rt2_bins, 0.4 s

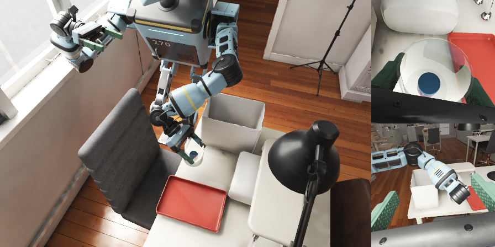R 461 -106 1159, 10 99 -11, 99 -8 15, 110. L 630 289 842, 21 80 -56, 97 -26 -1, 79. Camera 1159 403 1669, -61 -19 -77, -30 95 1

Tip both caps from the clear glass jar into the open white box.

0 128 128 128 128 128 128 0 110 139 195 96 126 129 95
